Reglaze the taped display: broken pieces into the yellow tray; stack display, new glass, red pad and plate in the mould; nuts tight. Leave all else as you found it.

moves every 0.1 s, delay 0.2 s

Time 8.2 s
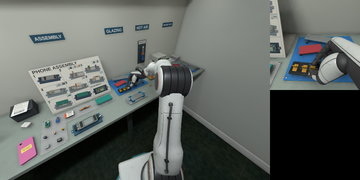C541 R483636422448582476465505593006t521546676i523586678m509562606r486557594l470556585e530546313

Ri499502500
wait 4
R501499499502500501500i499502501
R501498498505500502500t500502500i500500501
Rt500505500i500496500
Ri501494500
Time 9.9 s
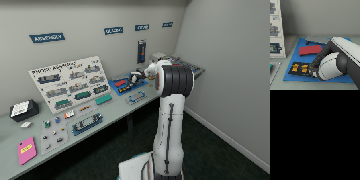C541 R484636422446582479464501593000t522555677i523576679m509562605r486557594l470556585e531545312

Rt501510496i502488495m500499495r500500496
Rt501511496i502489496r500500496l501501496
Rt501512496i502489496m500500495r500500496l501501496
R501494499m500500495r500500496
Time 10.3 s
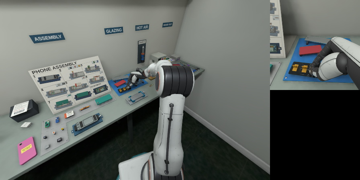C541 R484636422446582479464501593000t522556676i523574678m509561602r486557591l470556582e531545312

R501487499i502488496r500501496l501501497
R505480501501502500500t501511497m500500496r500501496l500501497
R512478502500504500500m500500496r500501496l500501497
R524484504500507500500m500500496r500501496l500501497
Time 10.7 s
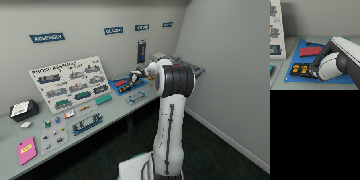C541 R484632422446582479465501594000t522556676i524574678m509561596r486558586l470557578e531545311

R535492506500511500500m500501496r499501496l500501497
R546498508500515500500
R552499510500517500500m500502498r499502498l500501498
R555499510500518500500
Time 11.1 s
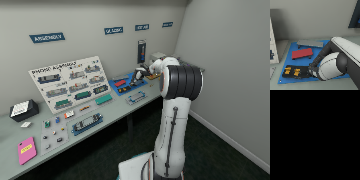C541 R496627425444582487478501598000t522556676i524574678m509562591r486559581l469559574e533542307

R555500510500519499500
R555499510500519499500
R555500510500518499500
R553500510500518499500
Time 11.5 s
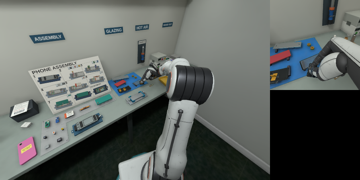C541 R518627432442581502505501600000t522556676i524574678m509563590r485560580l469560572e536541304

R554500510500519499500
R553499510500519499500
R554500511500519498500
R554500511500519498500
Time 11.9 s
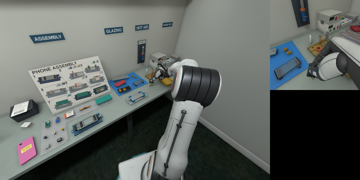C541 R542627438444581517532501595000t522556676i524574678m509563590r485560580l469560572e539541303

R553500511501519499500
R547499509501517499500
R540500508500515499500
R529499506500511498500
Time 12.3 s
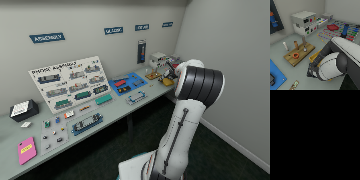C541 R565627443451581532556501583000t522556676i524574678m509563590r485560580l469560572e543542304

R517499504500507498500
R507499502
hold
hold
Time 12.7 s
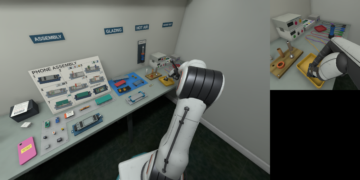C541 R577627446457582538567501574000t522556676i524574678m509563590r485560580l469560572e545544306

hold
hold
hold
R499499499
hold
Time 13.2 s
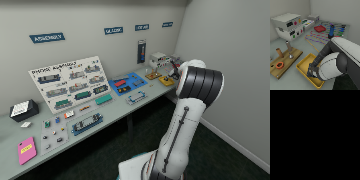C541 R577627447457582538567500574000t522556676i524574678m509563590r485560580l469560572e545544306

R499499499
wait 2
R501500505
R503502513
R506506523
R508510530
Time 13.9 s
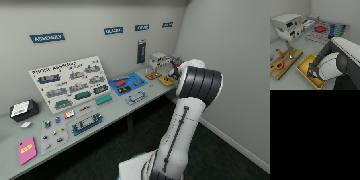C541 R577627448457582538567500574000t522556676i524574678m509563590r485560580l469560572e545544307

R507516527
R505520519
R502518509
R501514502
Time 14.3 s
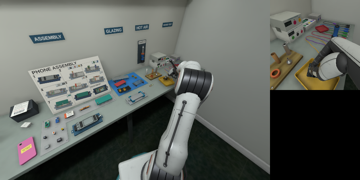C541 R580633460457582537567501574000t522556676i524574678m509563590r485560580l469560572e549551317

R500508498
R500505498t500508497i501491497m500500499r500501499
Rt500503499i500497499m500500499
Rt500499500i500501500m500500501r500499500
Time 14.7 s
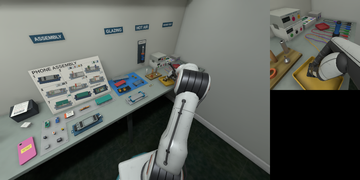C541 R580639461457582538567500574000t522556676i524574678m509563590r485560580l469560572e550554321

Rt500499500i500502500m500500501r500499500
Rt500498500i500502500
Rt500498500i500503500
Rt499494500i499507500m500499502r500500502l500499502
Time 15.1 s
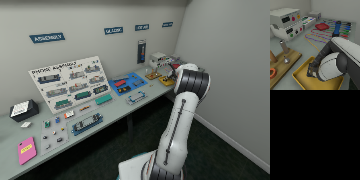C541 R580639462457582539567500574000t522555676i523576678m509564590r486560580l469560572e550554321

Rt499491500i499508500m500497505r500499505
Rt499490500m500499505l501497507
Rt498492500i499506500m500500510r500498509l501499504
Rm500500508l501498507
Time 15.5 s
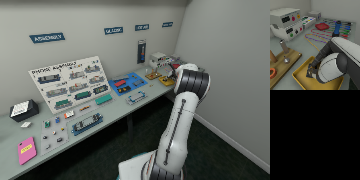C541 R580639461457582539567500574001t522549676i523580678m509561594r486559583l469558574e551554321

Ri499505501m500500507r500499506l501499506
Rt499498501i499505501r500500503l501498504
Rt499499501m500500503r500500503l500500502
Rt499500501i499504501l500500501
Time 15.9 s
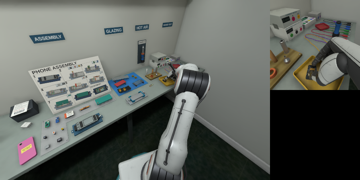C541 R580639461457582539567500574008t521544676i523584678m509562603r486557592l470556583e550554321

Rt498501501
R500500499i498505501l501500501
R500495499t498501500
R500487499i499504500
R498475499500499500500t500501500i499502500
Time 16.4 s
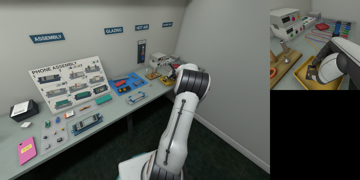C541 R580639461457582539567500574008t521544677i522586678m509561606r486557594l470555584e550554321

R493468497500497500500t501501500i500499500
R483476493500494500500i500498500
R472486489500491500500
R461494485500487500500
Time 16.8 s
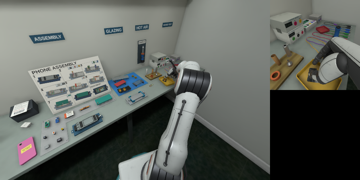C541 R579630461457582538566500575009t520545677i522589679m509562606r486557594l470555585e549552318

R454497483501484500500
R450499482500483501500
R449499481500483501500
R448499481500482501500
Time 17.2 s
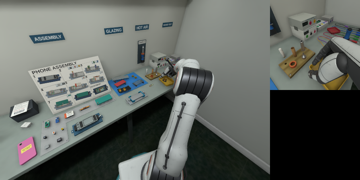C541 R563627455451582530552500586007t521546677i522587679m509562606r486557594l470555585e545548313

R449499481500482501500
R449499482500482501500
R448500481500482501500
R448499482499482501500
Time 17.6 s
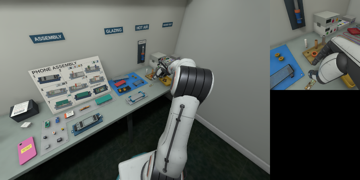C541 R541627446445582517528499596007t521546677i522587679m509562606r486557594l470555585e541545310

R448499481499482501500
R448500481500483501500
R448500481500483501500
R449499482500483501500
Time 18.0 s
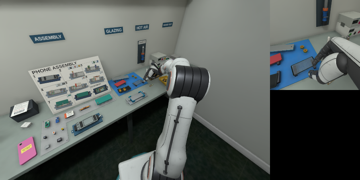C541 R519627437443582502503500600007t521546677i522587679m509562606r486557594l470555585e537544309

R449500483499482501500
R454500484499484501500
R462500486500487501500
R473499489500491501500
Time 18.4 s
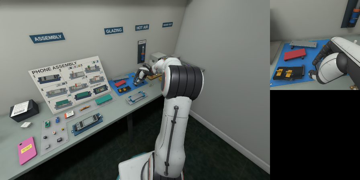C541 R497628428445582487478500597007t521546677i522587679m509562606r486557594l470555585e534543308

R484499494500495501500
R493499497
hold
hold
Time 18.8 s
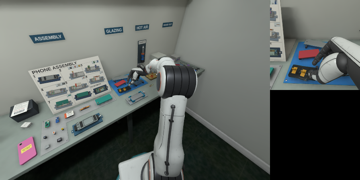C541 R485628423447582479464500593007t521546677i522587679m509562606r486557594l470555585e531544310

hold
hold
R501499500
hold
hold
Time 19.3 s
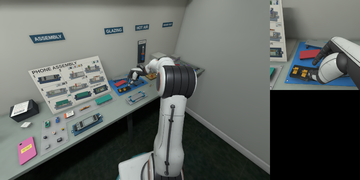C541 R485628423446582479464500593007t521546677i522587679m509562606r486557594l470555585e531544310

R500500499
R499501497500501500500
R496503495500503500500
R491507492500505500500
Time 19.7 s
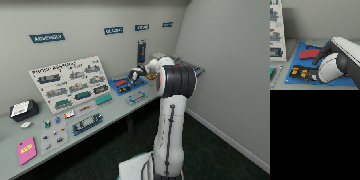C541 R485628423446582479464500593007t521546677i522587679m509562606r486557594l470555585e531544310

R487510490500507500500
R487512489500508499500
R488512489500508499500
R492510493500506500500
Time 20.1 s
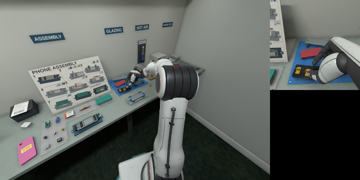C541 R480632420445582484472500596007t521546677i522587679m509562606r486557594l470555585e529542306

R496507496
R499503498
hold
Rt500504500i501496500
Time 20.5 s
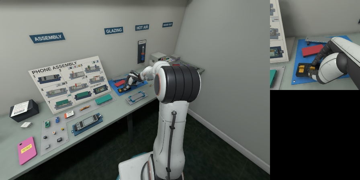C541 R477636418444582487479500598007t521546677i522587679m509562606r486557594l470555585e528541302

Rt500506500i501494500
Rt500506500i501493500
R500499499t499506500i500493500
Rt499506500i501494500
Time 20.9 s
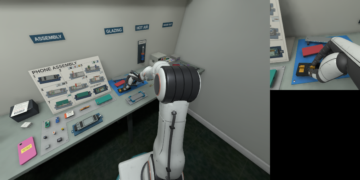C541 R477636418444582487479501598000t522550677i523583679m509562606r486557594l470555585e528541303

Rt499506499i500498499
Rt499502499i500497499
Rt500504498i501494498m500500498r500500498l500500499
Rt500506498i502489497m500499495r500500496l501500496
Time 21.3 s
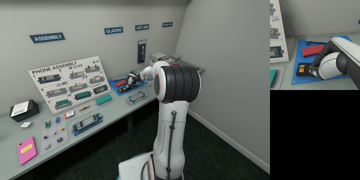C541 R477636418444582487479500598000t522557677i523578679m509562606r486557594l470555585e528541302

Rr500500496
Rt500504499i501495499m500500495r500500496l501501496
Ri500496499m500500495r500500496l501501496
Rr500500496
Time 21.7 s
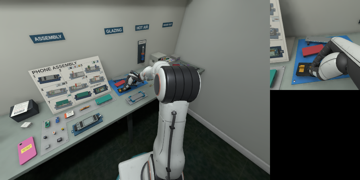C541 R477636418444582487479500598000t522556677i524575678m509561601r486557590l470556581e528541302

Rm500500496r500501496l500501497
hold
R501498499m500502498r499502498
R501494499
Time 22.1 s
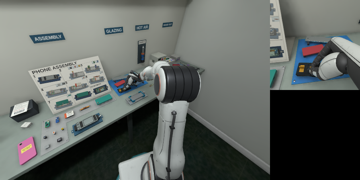C541 R477636418444582487479500598000t522556677i523576678m509561595r486557585l470557577e528541302

R501488499
R504481501
R510478502500501500500
R521483505
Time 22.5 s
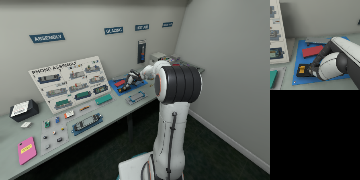C541 R477633418444582487479500598000t522556677i523576678m509563594r486558584l470558576e528540301

R532490508500502500500
R542497511500502500500t501506498i501495498m500500499r500501499l500500499
R547499513500502500500t501505498i501496498
R551500514500503500500t501506498i501495498
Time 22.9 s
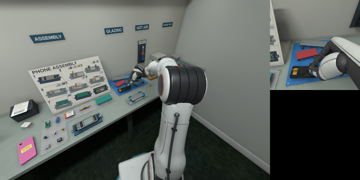C541 R488627421444582489481500598000t522556677i523576678m509563594r486558584l470558576e530540300

R551499513500503500500t500504499m500500499r500501499l501501499
R551500513500503500500t500505499
R550499514500503500500t500504499i500496499l501500500
R550499513500503500500
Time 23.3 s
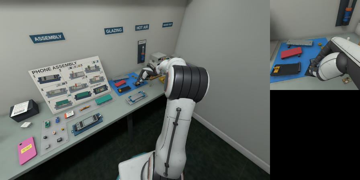C541 R509627428443582491485500599000t522556676i523576678m509563593r486560583l469558575e535542306

R550500513500503500500m500500501
R550500513500503499500t501505498i501494498
R551500514501503499500i501495498m500500499
R549499513501503500500m500500499
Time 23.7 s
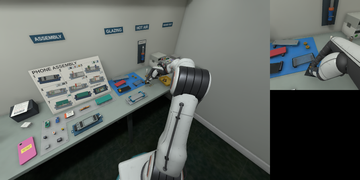C541 R531627435443582493489501599000t522556677i523576678m509563593r486560583l470558575e543547313

R550499513500503500500t501506498i501494498l500501499
R549499513500503500500t501507498i501493498m500500498r499501498
R550499514500503500500t501506498i501494498m500501498l500501498
R550500513501503499500t501505499i501495499m500500499l500500499
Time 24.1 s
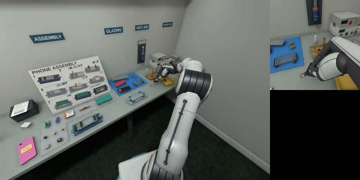C541 R553627442443582495493501600000t522556676i523576678m509563592r486560583l469558575e552554320

R550500513501504499500t500504499i500496499m500500501l501500500
R545503512t501506498i501495498r500500501
R540509511501503500500t501505499i501496499
R530517508t501506498i501495498
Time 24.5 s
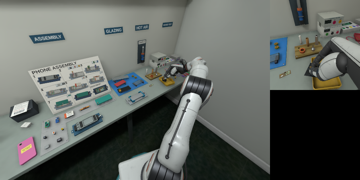C541 R574627448443582498498501600000t522556676i523576678m509563592r485561581l469559574e562565327

R519521504t501507498i501493498m500500499r500500499
R508519501500501500500t501508498i501492497m500500498l500500499
R502514500t501509497i501491497r500501498
R499508499t501510497i501490497
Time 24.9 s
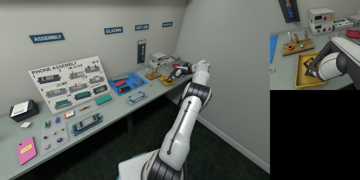C541 R586635451442582499499500600000t522556676i524576678m509563592r486560582l469559574e570578333

R499504499t501506498i501494498
Rt500502499i500498499r500499500
Rt500499500i500501500m500500501r500499501
R499499499t500499500i500501500
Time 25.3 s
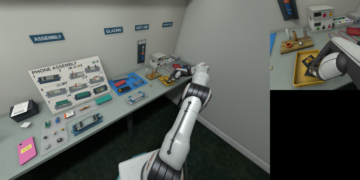C541 R586639452442582500500501600000t522556676i523575678m509563590r486561580l469559573e571579333

Rt500498500i500502500
Rt500498500i500502500
Rt500494500i499507500m500499502r500500502l500499502
Ri499507500m500501505r500499503
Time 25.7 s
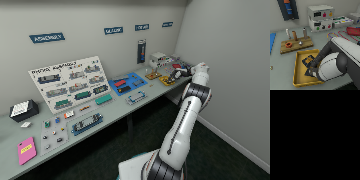C541 R586639452442582500500500600000t522554676i523577678m509563591r486560581l469559573e571579333

Rm500499509r500498509l501498507
Rm499500506l501499505
Rr500500505l501500505
Rm500500503r500500503l500500502
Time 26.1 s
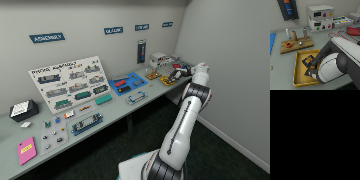C541 R586639452442582500500500600003t522549676i522584678m509563598r486558587l469557578e571579333

Rm500500503r500500503l500500502
Rm500500503l500500502
Rm500500503r500499502
Rl501499502
Rm500499502
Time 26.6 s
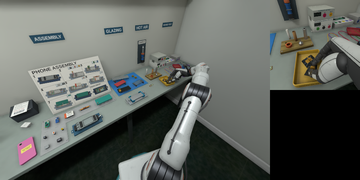C541 R586639452442582500500500600004t522549676i522584678m509563603r486558593l469557583e571579333

hold
R499498499l500499501
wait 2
Rl501500500
hold
R499495499t500498500i500502500
R499490499
R498481498
R495473497
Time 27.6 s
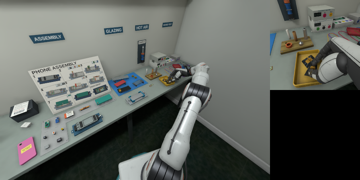C541 R586638452442582500500501600004t522548676i522585678m509562605r486557594l470555584e571578333

R486473495500499499500
R475482493500497500500
R464491490500496500500
R455497487500496500500
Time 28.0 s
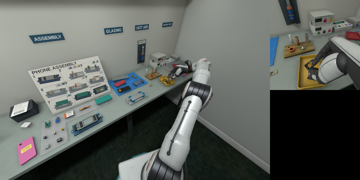C541 R583629451443582500500500600006t522547676i523586678m509562605r486557594l470555584e569574331

R448497485500496500500
R448499484500495500500
R447499485500495500500
R446499485500495500500
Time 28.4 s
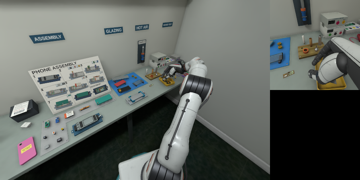C541 R565627446443582497494500600006t522547676i523586678m509562605r486557594l470555584e559562326

R447499484500495500500
R449499484499495500500
R447499485499495500500
R446499485500495500500
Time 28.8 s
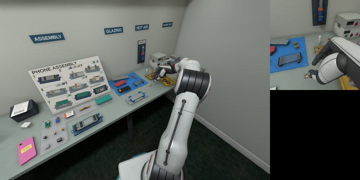C541 R542627439443582493487500599006t522547676i523586678m509562605r486557594l470555584e549552319

R447499485500495500500
R449498485500495500500
R448499485500495501500
R447499484500496501500
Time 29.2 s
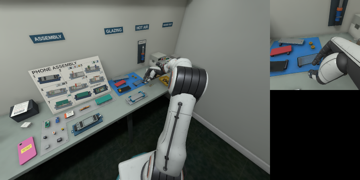C541 R519628432444582488480500598006t522547676i523586678m509562605r486557594l470555584e540547313

R447499484500496500500
R448498485500495500500
R451499486500495500500
R456499487500496501500
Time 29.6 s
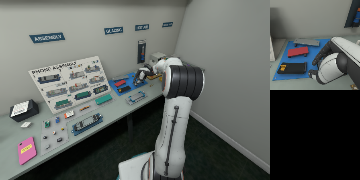C541 R496628425445582485474500596006t522547676i523586678m509562605r486557594l470555584e533543308

R466499490500497501500
R479500493
R489499496
hold
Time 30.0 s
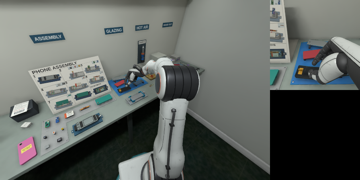C541 R478628419446582481468501595006t522547676i523586678m509562605r486557594l470555584e529542305

hold
hold
hold
R500499499
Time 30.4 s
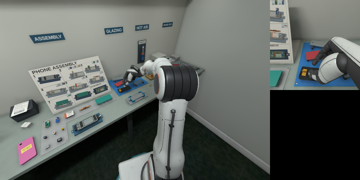C541 R475628418446582481468500595006t522547676i523586678m509562605r486557594l470555584e528541304

hold
R498501498
R495503497
R490507494
R486510492
